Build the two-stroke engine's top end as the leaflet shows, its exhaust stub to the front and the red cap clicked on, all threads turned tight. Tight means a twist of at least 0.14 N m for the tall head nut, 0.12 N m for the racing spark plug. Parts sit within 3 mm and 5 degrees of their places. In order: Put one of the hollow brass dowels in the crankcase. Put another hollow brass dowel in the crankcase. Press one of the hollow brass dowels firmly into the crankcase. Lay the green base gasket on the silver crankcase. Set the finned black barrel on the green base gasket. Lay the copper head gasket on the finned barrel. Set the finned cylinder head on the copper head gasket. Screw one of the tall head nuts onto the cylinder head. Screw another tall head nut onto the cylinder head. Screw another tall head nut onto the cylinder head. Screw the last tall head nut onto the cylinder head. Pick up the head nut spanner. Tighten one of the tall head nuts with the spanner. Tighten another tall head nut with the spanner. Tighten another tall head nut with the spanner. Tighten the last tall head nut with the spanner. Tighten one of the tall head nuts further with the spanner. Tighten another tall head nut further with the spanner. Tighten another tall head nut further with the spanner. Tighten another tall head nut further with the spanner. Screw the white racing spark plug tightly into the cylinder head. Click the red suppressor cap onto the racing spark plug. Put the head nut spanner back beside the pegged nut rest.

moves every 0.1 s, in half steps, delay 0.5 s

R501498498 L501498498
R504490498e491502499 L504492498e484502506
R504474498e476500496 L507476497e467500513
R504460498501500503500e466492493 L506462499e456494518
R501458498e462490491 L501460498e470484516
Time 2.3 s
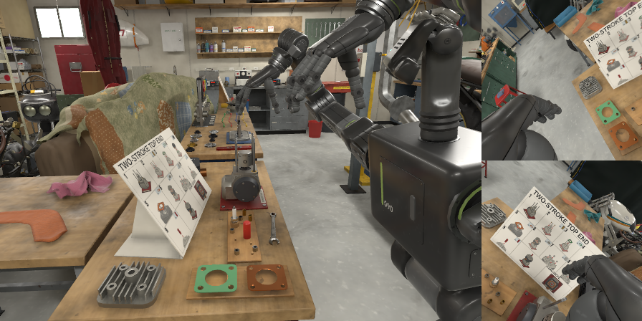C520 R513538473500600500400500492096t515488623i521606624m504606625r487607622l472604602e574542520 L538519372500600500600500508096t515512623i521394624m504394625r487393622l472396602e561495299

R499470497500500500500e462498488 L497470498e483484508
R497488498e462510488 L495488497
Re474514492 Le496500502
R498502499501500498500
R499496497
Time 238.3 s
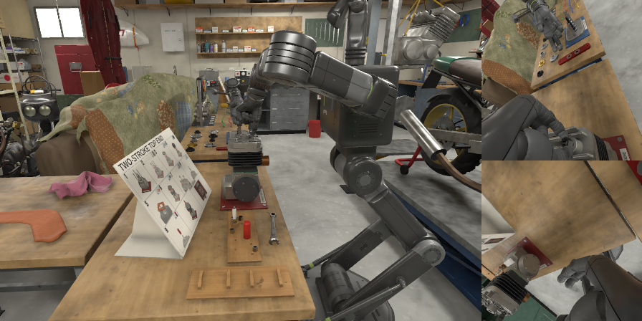C520 R495560582525500403498600500066t515506624i524587625m506588626r490540566l479539559e563522637 L509562506499600500533500406001t515464624i517441626m506455563r490458556l478459551e527502405

L506498495497628498500
L506498495498628499500e465492612
L503496495498628499500e471482616
L503496495498628499500t505487496i502517494e482448611
L503496495498628499500e494420605
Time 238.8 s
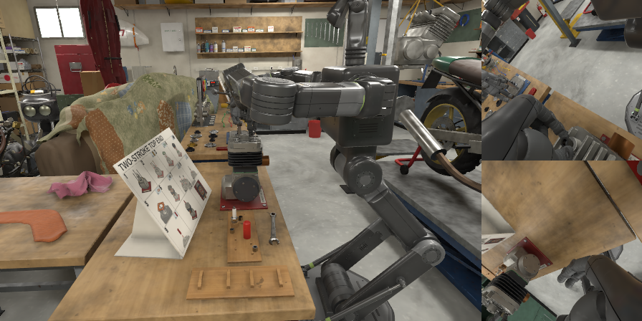C520 R495560582525500403498600500066t515506624i524587625m506588626r490540566l479539559e563522637 L509562506498600500452500412001t515464624i517441626m506455563r490457556l478459551e518523413

L502496497497626501500e509394596
L502496497497612501500e515410581
L501496496497572501500
L501498496500530500500
Lt501484495i502514494
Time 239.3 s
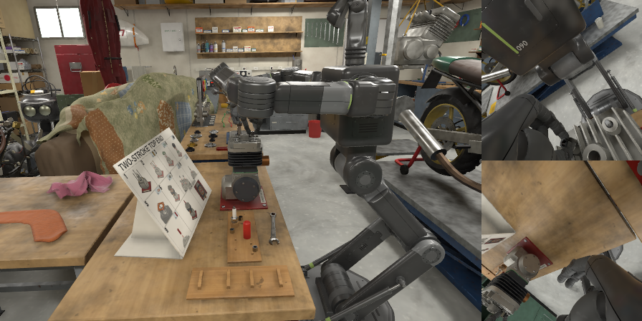C520 R495560582525500403498600500066t515506624i524587625m506588626r490540566l479539559e563522637 L509562506500600501400500497001t514465624i517443626m506455563r490457556l478459551e510522437

L501496496
Lt502486496i502513495
Lt502494498i501506498
Lt501500500i500500501
Lt501501500i500499500
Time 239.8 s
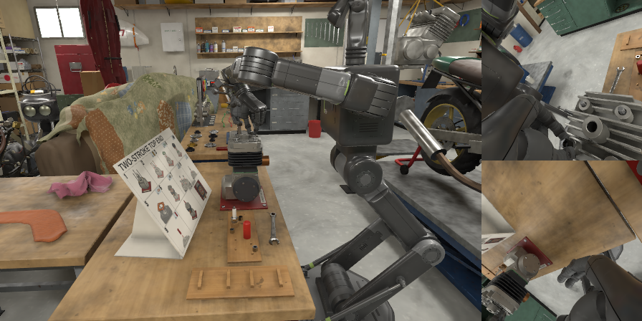C520 R496559582525500403498600500066t515506624i524587625m506588626r490540566l479539559e562522637 L510562506500600500423500564002t516466624i516443626m506455563r490457556l478459551e512506452

Lt501501500i500499500
Lt501502499i500498499
Lt501504500i500496500
Lt500504500i499495500m500502503r500502503l500501501
Lt499501500i499496500m500503505r500501503l501502505
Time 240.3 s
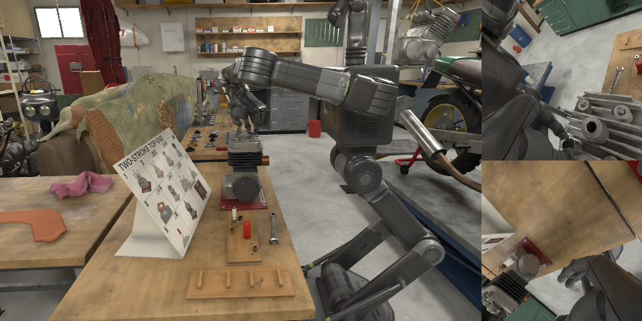C520 R495559582525500403498600500066t515506624i524587625m506588626r490540566l479539559e562522637 L510562506500600500423500564004t515467625i516442626m506455563r490457556l478459551e512506452

Lm500500506r500502506l500501504
Lm500500504r500501504l500501503
Lt500499500l500500502
Lm500500502r500500502
Lm500500502r500500502l501500502e499506502
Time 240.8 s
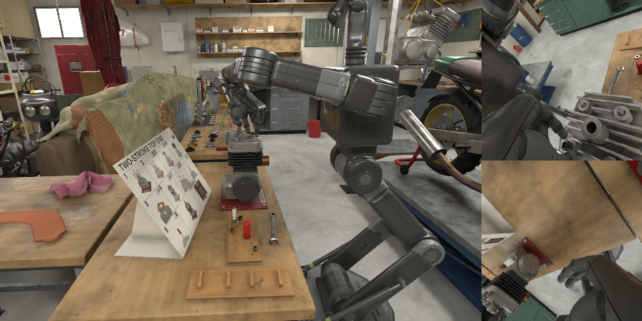C520 R495559582525500403498600500066t515506624i524587625m506588626r490540566l479539559e562522637 L509562506500600500423500564010t516472624i515437626m507457565r490458558l478459552e512506452

Lm500500502r500500502e494522501
Lm500500502r500500502l501500502
L502498497500476500500m500500502e493524488
L502500497500432500500
L502500497500394500500m499499502r500501501e498510436
L501498496502378501500
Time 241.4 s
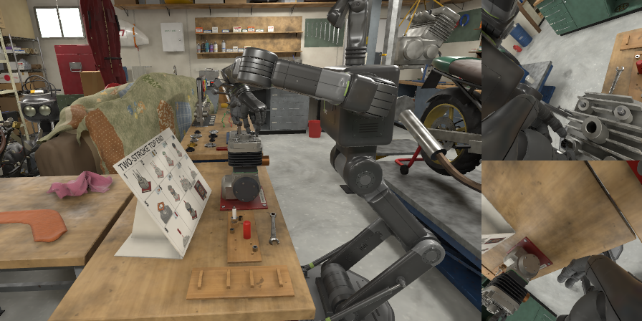C520 R495560582525500403498600500066t515506624i524587625m506588626r490540566l479539559e562522637 L510562506500600500423500564009t515470624i515436626m507457571r490459564l478461558e512506452

L502496497502374501500e515492404
L502496497502372501500
L503496499500374500500e531482395
L503498499503374499500e540474396
L503498499503374499500
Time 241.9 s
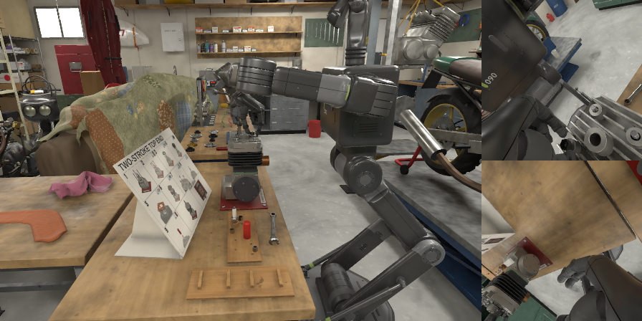C520 R495560582525500403498600500066t515506624i524587625m506588626r490540566l479539559e562522637 L510562506500600499403500523009t515470624i515436626m506457574r490460566l479460559e511511445

L502496497502374501500e555440419
L502498497502380501500
L504498498503392502500e558404472
L503498499503404502500
L503496499502426501500e551390528
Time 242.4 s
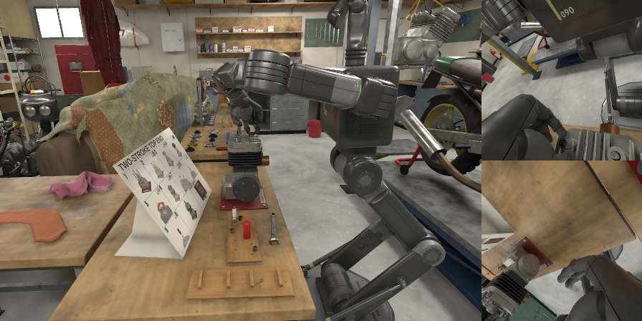C520 R495560582525500403498600500066t515506624i524587625m506588626r490540566l479539559e563523637 L509562506500600499430499428009t515470624i515436626m506456574r490460566l479460559e516508422

L503496499500452500500
L501498498500470500500
L501498496500476500500
L501498496500478500500e527446538
L502498497500478500500
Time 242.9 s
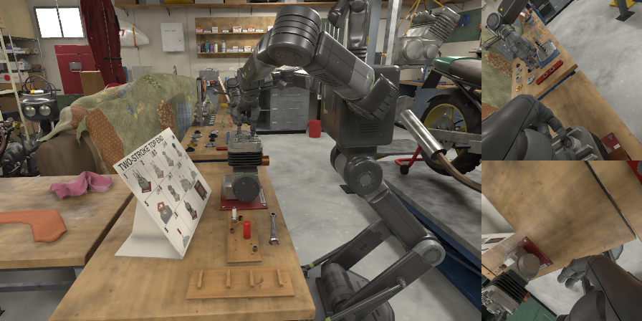C520 R495559582525500403498600500066t515506624i524587625m506588626r490540566l479539559e562522637 L509562505499600500513500401009t515470624i515436626m506456574r490460566l479460559e529490410

L503498499500478500500
L503498499500478500500
L501498498500478500500
L499498497499478502500e547442580
L501498496500478500500e542454570
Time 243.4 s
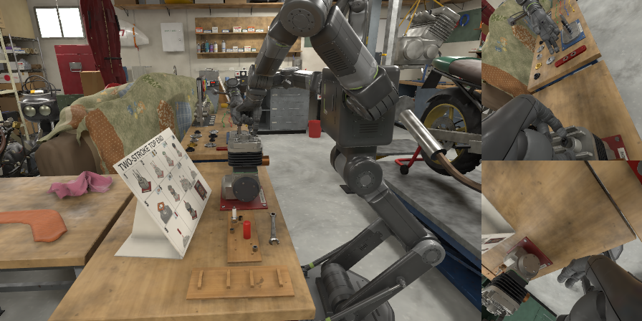C520 R495559582525500403498600500066t515506624i524587625m506588626r490540566l479539559e562522637 L510562505500600500537500407009t515470624i515436626m506456574r490460566l479460559e537474418

L505500496500470500500e507492515
L504500498500454500500
L498498499502442501500
L495496497503438502500
L498498499502426501500e476514520
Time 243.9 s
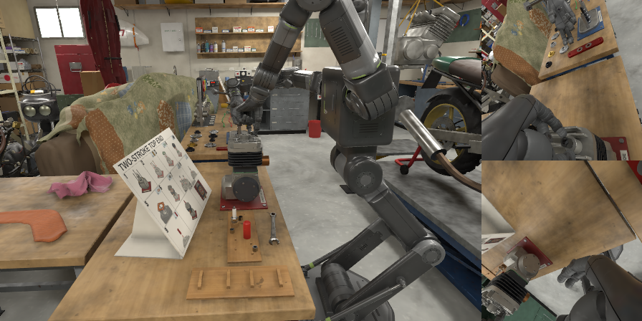C520 R495559582525500403498600500066t515506624i524587625m506588626r490540566l479539559e562522637 L510562506500600499553500415009t515470624i515436626m506456574r490460566l479460559e546461433

L502498501500402500500e455528537
L503500502500384500500e433548551
L501498498500374500500e429554568
L501500496500374500500
L501498496500372500500
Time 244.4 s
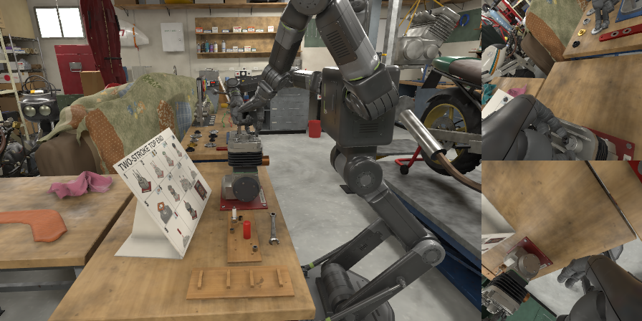C520 R495559582525500403498600500066t515506624i524587625m506588626r490540566l479539559e562522637 L509562505500600500582500442010t515470624i515436626m506456574r490460566l479460559e544462432

L504500498500374500500e476530592
L504498501500372500500e448570561
L504500498501378498500t500498499i500503499e430600532
L501500496498384499500t500493498i501508498m500500499r500499499l500500499
L500500493498402499500t500499500i500502500m501500500r500499500l500500501e509498550
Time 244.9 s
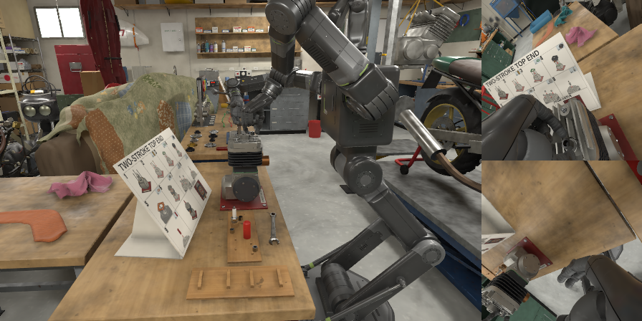C520 R495559582525500403498600500066t515506624i524587625m506588626r490540566l479539559e562522637 L509562505500600501594500533010t515470624i515436626m506456574r490460566l479460559e532471445

L499498497500436500500t501496499i501505499m500500499r500500499l500500499e534462550
L501496498t501490497i501508497m500500497r500500497l500500497
Lt500500501i499497501m500500501r500500501l500500501
Lt500502501i500499501r500500501
Lt501496499i501505499m500501500r499500500l500500501
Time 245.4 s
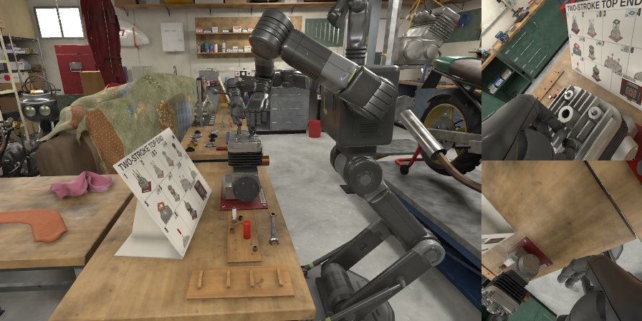C520 R495559582525500403498600500066t515506624i524587625m506588626r490540566l479539559e562522637 L510562506500600500524500597004t515467623i516441624m506456574r490460566l479460559e521485458

L501500498t501489496i502511496m500500497r500500497l501500497
Lt501488496i501511496m500500497l501500497
Lt501487496i501511496m500500497r500500497l501499497
Lm500500497r500500497l501500498
L502498497500510500500i502511496m500500497l500500498
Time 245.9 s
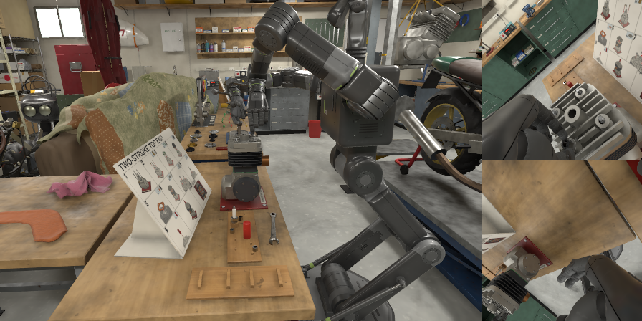C520 R495559582525500403498600500066t515506624i524587625m506588626r490540566l479539559e562522637 L510562505500600500505500600005t515468624i516440625m506457574r490460566l478461560e526480463

L502498497498550499500m500500497r500500497l500500498e478526473
L502498497500592500500m500500497l500500498e466538447
L502500497500620500500
L502498497502626501500m500500497r500499498l500499498
L504498498500626500500e497506420
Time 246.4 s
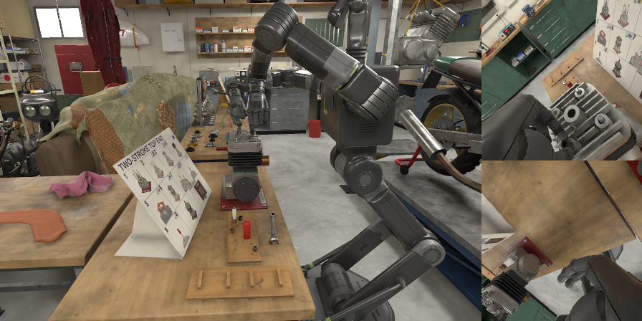C520 R495559582525500403498600500066t515506624i524587625m506588626r490540566l479539559e562522637 L510562506500600500505500600002t515466623i516443624m507456569r490460561l479460555e526480463

L504498498500624500500
L504500498500626500500m500499498r500499499l500499499
L504498498500626500500e509524378
L504498498500626500500
L504498498500624500500t500490497r499499499e523542375
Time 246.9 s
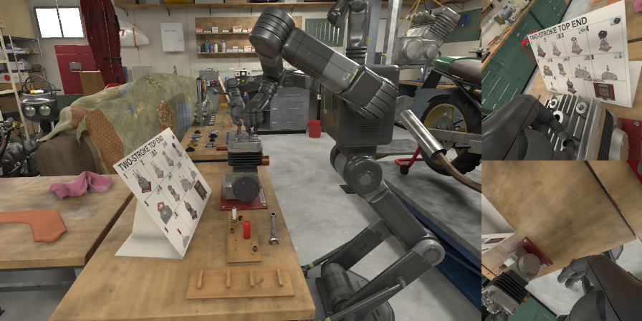C520 R495559582525500403498600500066t515506624i524587625m506588626r490540566l479539559e562522637 L509562505500600500575500566002t516466624i516443624m507456565r490459558l478459552e521484452

L505500496501614498500
L505500496501606498500
L504498498501598498500e519534438
L504498498503592499500
L502498497501586498500
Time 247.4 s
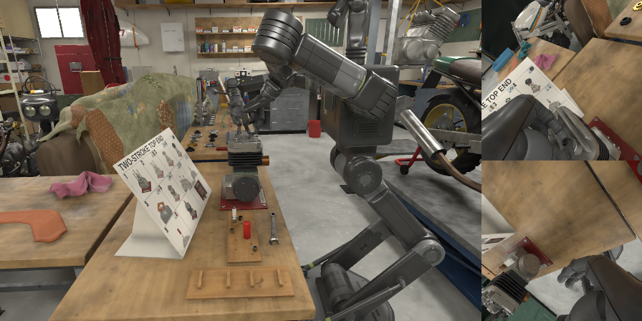C520 R495559582525500403498600500066t515506624i524587625m506588626r490540566l479539559e562522637 L509562506500600499595500470002t516465623i516442625m507455563r490458556l478458551e522489426

L502498497502586497500e484580481
L504498498502588497500e471612497
L502500497502592497500i502515495r500499500e464620514
L503500495499604497500
L504498498498616499500
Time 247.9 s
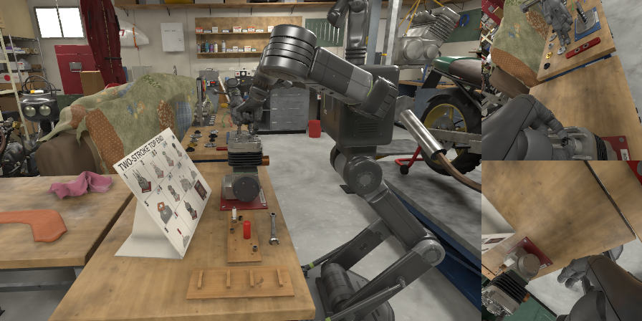C520 R495559582525500403498600500066t515506624i524587625m506588626r490540566l479539559e563522637 L509562506499600499543500410001t515464623i516441625m507455563r490458556l478458551e527498407

L504498498498624499500
L504498498500628500500e456522603
L503498495500628500500e463500608
L503498495500626500500e469488612
L503498495497626501500e479466609
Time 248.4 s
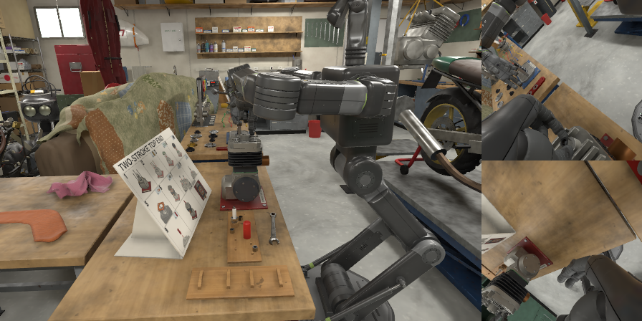C520 R495559582525500403498600500066t515506624i524587625m506588626r490540566l479539559e563522637 L509562506499600500468500405001t515464623i516441625m507455563r490457556l478458551e521520408

L502498497497626501500e490434603
L502498497499628502500e501404598
L502498497500622500500e512404588
L501498496500590500500e512436564
L501498496
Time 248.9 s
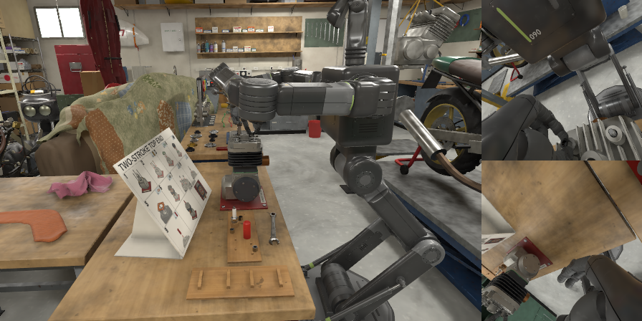C520 R495559582525500403498600500066t515506624i524587625m506588626r490540566l479539559e563522637 L509562506500600501402500478002t514465624i516442625m507455562r490457556l478458551e512524430

L501498496500512500500
Li502511495
hold
Lt501493498i501507498
Lt500499500i500501500
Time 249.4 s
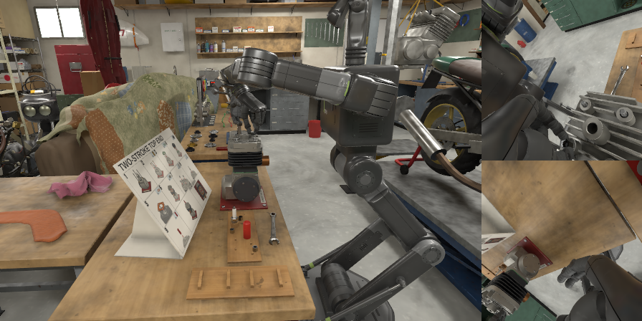C520 R496560582525500403498600500066t515506624i524587625m506588626r490540566l479539559e563522637 L510562506500600500422500563002t515466624i516443625m507455562r490457556l478458551e512507451

Lt500501500i500499500
Lt501501500i500499500
Lt501502500i500498500
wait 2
Li499497500m500501504r500502503l501502502
Lr500503504l500501503
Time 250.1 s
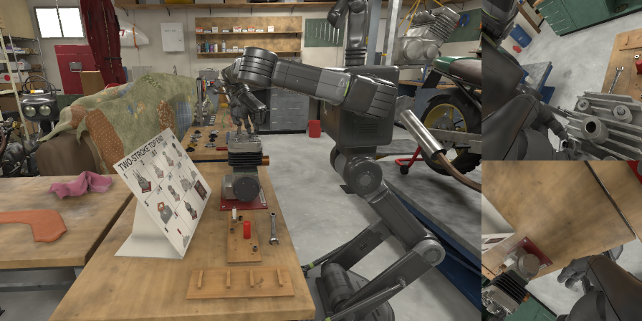C520 R495559582525500403498600500066t515506624i524587625m506588626r490540566l479539559e562523637 L509562506500600500423500564004t514468624i516442625m507455563r490457556l478458551e512506452

Lt500501500i499497500m500501508r500502506l500502506
Ll500500504
Le496514502
Lm499500502r500500502l501500502e494526498
L502498497500490500500m499500502r500500502
L502500497500450500500m500500502r500500502
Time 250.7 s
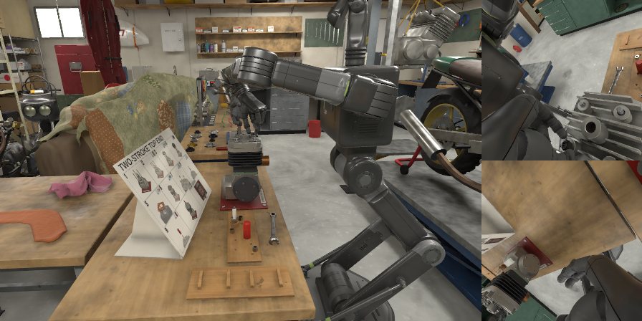C520 R495560582525500403498600500066t515506624i524587625m506588626r490540566l479539559e563523637 L509562506500600500423500564008t515469624i515438625m507457566r490460559l478460554e512506452

L501498498500406500500m500499502r500500502l500500501
L502498497502380501500e502510419
L502498497502374501500l500501501e508502406
L502498497502374501500e518492399
L502498497501374498500
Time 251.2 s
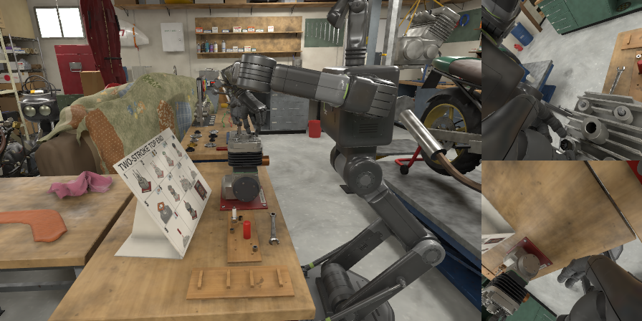C520 R495560582525500403498600500066t515506624i524587625m506588626r490540566l479539559e562523637 L510562505500600500421500561009t515470624i515436625m506457572r490460564l479460558e511510451

L503498499503374499500e535478396
L503498499502374501500
L501496498502374501500e553446412
L502498497502376501500
L504496498502388501500e558412457
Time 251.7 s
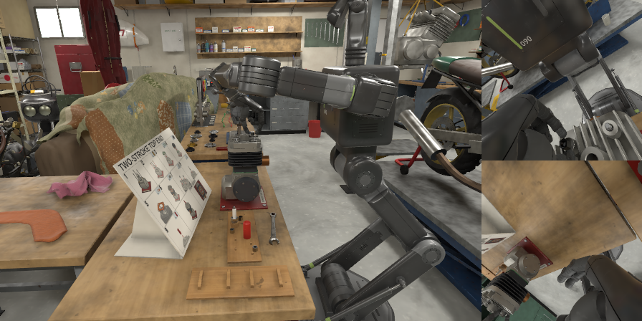C520 R495559582525500403498600500066t515506624i524587625m506588626r490540566l479539559e563522637 L509562505499600499405499470009t515470624i515436625m506456574r490460566l478461560e512511433

L504498498502398501500
L503496499502418501500e555386518
L503496499502442501500
L504498498502466501500
L502500497500476500500
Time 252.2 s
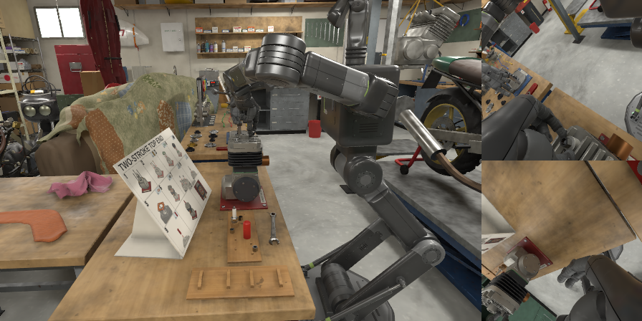C520 R495559582525500403498600500066t515506624i524587625m506588626r490540566l479539559e563522637 L509562505500600499476499403009t515470624i515436625m506456574r490460566l478461560e523502412

L501498496500480500500
L499498497500480500500
L501498498500480500500
L503498499500480500500e532444553
L503498499500480500500
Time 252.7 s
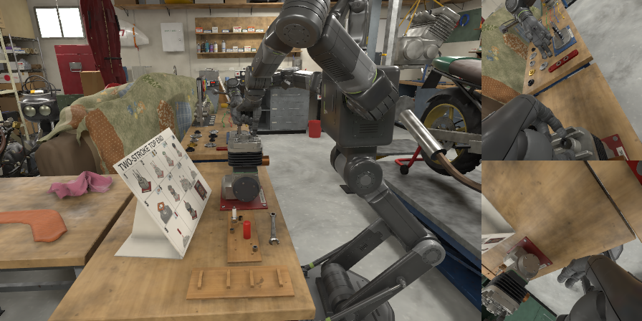C520 R496560582525500403498600499066t515506624i524587625m506588626r490540566l479539559e562523637 L510562506500600500528500404009t515470624i515436625m506456574r490460566l478461560e534480414

L501498498502480501500
L499498497502480501500e545444577
L501496496499480502500e542454570
L502498497498476499500e522474542
L504500498500464500500e487510487
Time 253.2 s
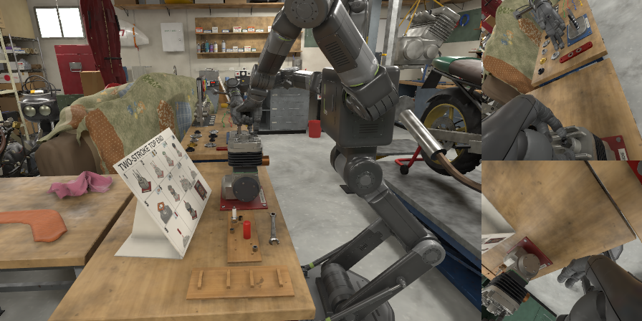C520 R495559582525500403498600500066t515506624i524587625m506588626r490540566l479539559e562523637 L510562506500600500543500410009t515470624i515436625m506456574r490460566l478461560e539469422

L501500498501450498500
L497496498502442501500
L498496499502440501500
L502498501502422501500e470518523
L502500501500398500500e447536534
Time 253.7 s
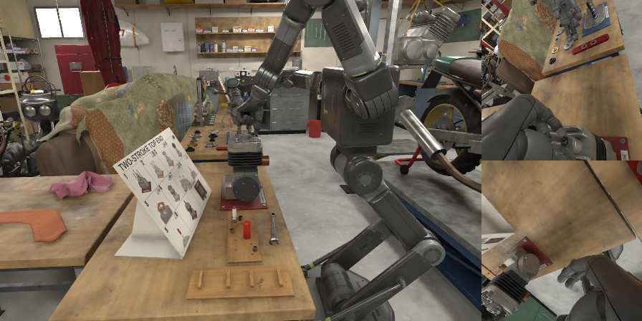C520 R496559582525500403498600500066t515506624i524587625m506588626r490540566l479539559e562522637 L510562505500600499558499419009t515470624i515436625m506456574r490460566l478461560e548458437

L501500498500380500500e427554550
L501500496500374500500e434552571
L501498496500374500500
L502500497498374499500
L504498498500374500500e470538586
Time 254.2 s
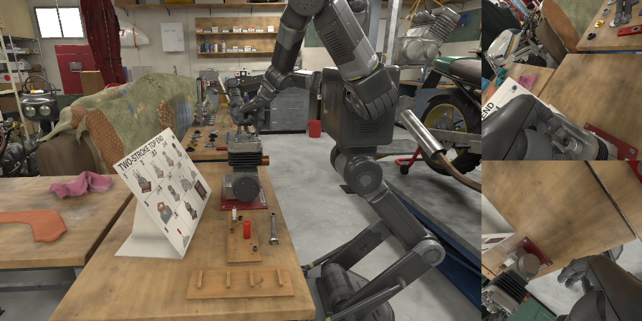C520 R496559582525500403498600500066t515506624i524587625m506588626r490540566l479539559e562522637 L510562506500600500592500460009t515470624i515436625m506456574r490460566l478461560e543462435

L506498499500374500500t500499500e442578553
L502500497500388500500t500498500i500501500e430600525
L499502494498406499500t501494499i501506499m500500499r500500499l501499499e444590515
L501500496498420499500t500499500i500501500m500500501r500500501l501500500e498510535
L502498497500438500500t500497499i500503499m500501500r500500499e537456549
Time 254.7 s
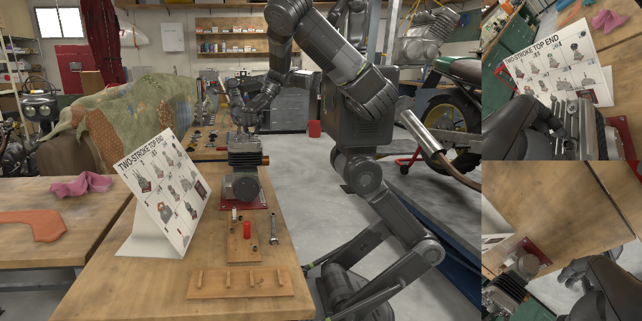C520 R495560582525500403498600500066t515506624i524587625m506588626r490540566l479539559e562522637 L509562506500600500582500557009t515470624i515436625m506456574r490460566l478461560e531471451

Lt501491498i501506498m500500497r500500497l500500498
L501498498502488501500t502487496i502511496m500500497
Li501509497m500500497r500500497l501500497
Lt501489497i501509497m500500497r500500497l501499498
Lm500500497l501499498
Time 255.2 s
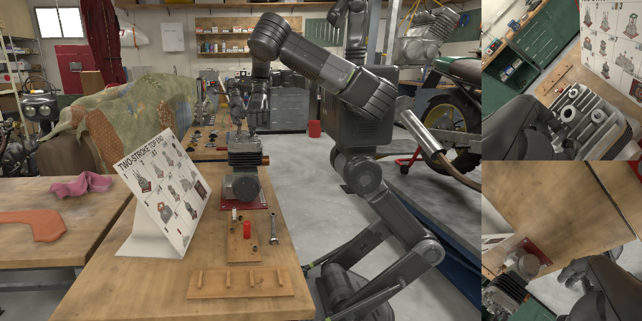C520 R495560582525500403498600500066t515506624i524587625m506588626r490540566l479539559e562522637 L510562505500600500514500599006t515468624i516439625m506456574r490460566l479461559e521486459

Lm500500497r500500497l500500498
L501500498t502488496m500500497l500500498
L502500497500526500500m500500497r500499497l500500498e493508493
L501500496498570499500e472534464
L501500496500606500500m500500497r500499498l500499498e471532444
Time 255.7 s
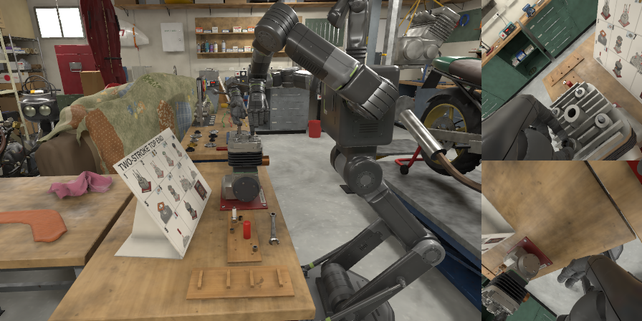C520 R495559582525500403498600500066t515506624i524587625m506588626r490540566l479539559e562522637 L510562506500600500504500600002t515466624i516442624m506456569r490460561l479460556e525480463

L501500496500622500500
L501500496502626501500
L501500498500626500500m500499499r500499499l500499499e495508412
L501500498500628500500
L501500498500626500500
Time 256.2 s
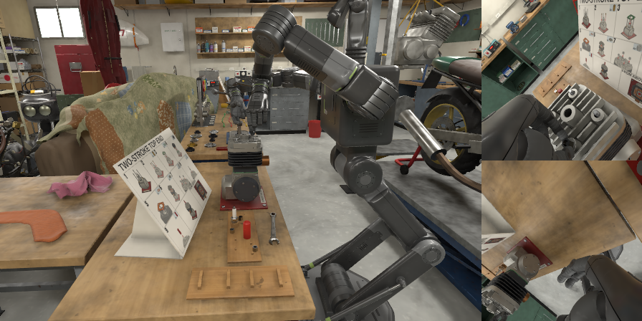C520 R495560582525500403498600500066t515506624i524587625m506588626r490540566l479539559e562522637 L510562506500600500531500595001t516465624i516442624m507456565r490459558l479460553e524482461

L501498498500626500500t500490497r499498499e513528375
L503500499500626500500
L504500498500622500500e525540382
L504498498502612501500i502511497
L504498498502600501500
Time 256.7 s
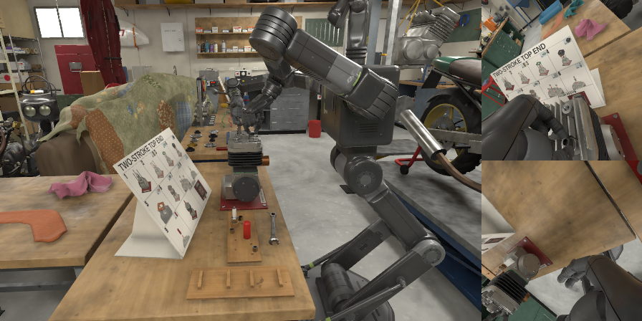C520 R495559582525500403498600500066t515506624i524587625m506588626r490540566l479539559e562522637 L509562505500600500597500523002t516465623i516442624m507455563r490458556l478458551e521486441

L504500498501592498500
L504500498501588498500
L504498498501586498500
L504498498500586500500e478586490
L504500498498590499500e466612503
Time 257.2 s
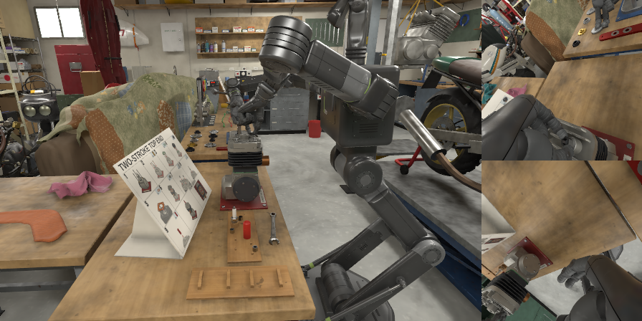C520 R495559582525500403498600500066t515506624i524587625m506588626r490540566l479539559e562522637 L509562505499600499574500432001t516464623i516440625m507455563r490457555l478458551e525494413

L504500498499598497500t501490497i502513495
L504500498498610499500
L504498498500620500500
L505498496500626500500e454532595
L505498496500626500500
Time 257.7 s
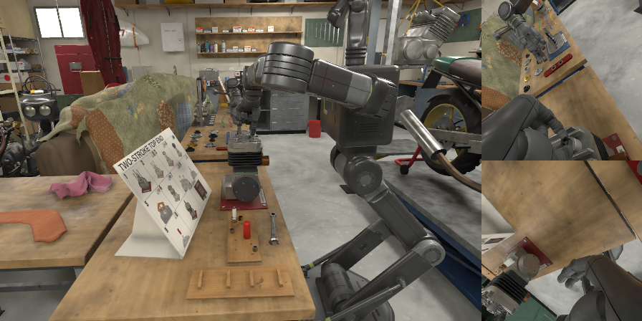C520 R495559582525500403498600500066t515506624i524587625m506588626r490540566l479539559e563522637 L509562506499600500511500401001t515464623i516441625m507455563r490457555l478458551e525506405

L505498496500628500500e464504613
L503498495500628500500e472494612
L502498497499628502500e483460607
L502498497499626502500e494420605
L502498497498626503500e508394598
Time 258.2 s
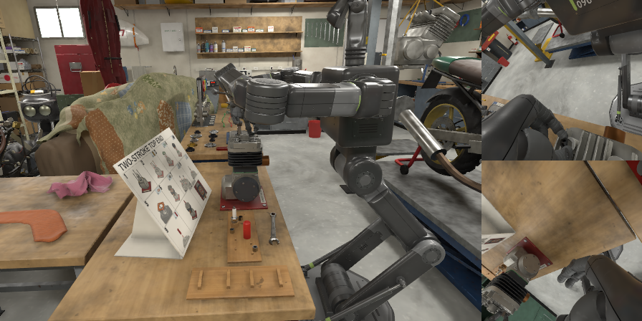C520 R495559582525500403498600500066t515506624i524587625m506588626r490540566l479539559e563523637 L509562506500600500428500431001t514464623i516441624m507455563r490457555l478458551e516523417

L503498495499612502500e513410579
L503498495499572502500
hold
Lt501487496i501510497
L501498496
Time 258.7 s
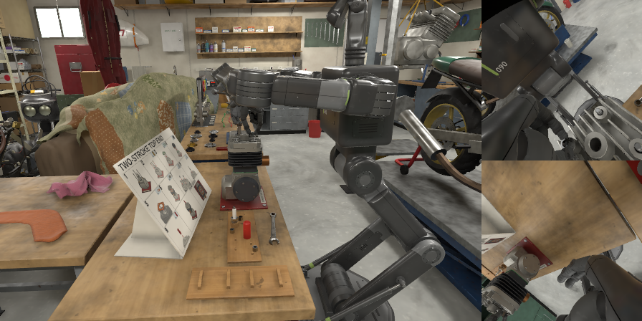C520 R495560582525500403498600500066t515506624i524587625m506588626r490540566l479539559e563522637 L509562506500600501404500527002t514465624i516442624m507455563r490457555l478458551e510518442

Lt501488496i501508497
Lt501494499i501504499
Lt500501500i500500499
L501498496500500500500t500501500i500499500
Lt500502500i500498500
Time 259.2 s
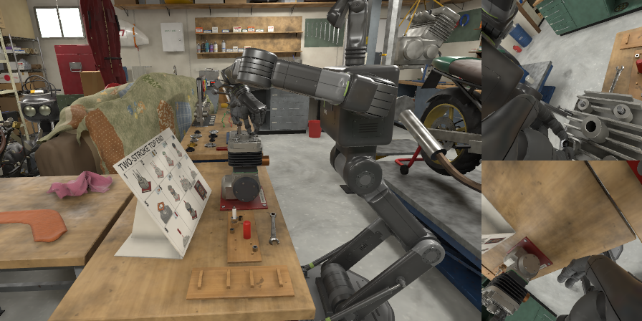C520 R495560582525500403498600500066t515506624i524587625m506588626r490540566l479539559e562522637 L510562506500600500423500564002t515466624i516443624m507455563r490457555l478458551e512507452

Li500499500
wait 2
Lt500501500i499498501m500500502r500501502l500501501
Li499497501m500501507r500502506l501502505
Lt500501500i499497501m500501505r500502504l500501504e496520499
Lm500502505r500502506l501501506e493528500
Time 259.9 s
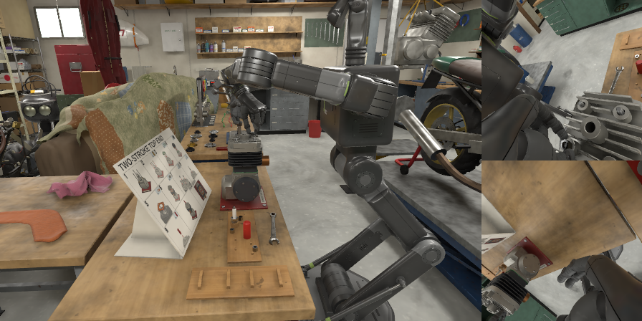C520 R495559582525500403498600500066t515506624i524587625m506588626r490540566l479539559e562522637 L509562505500600500423500564006t515469624i516441624m507455563r490457555l478458551e512507452

L502500497500476500500i500499500m500502504r500501505
L502498497499432502500r500501505l501501503
L502500497500392500500r500500502e500508437
L502498497502376501500m499499501r500500501l500500501
L502496497502374501500e511496403
L504496498502374501500m500499501e521488398
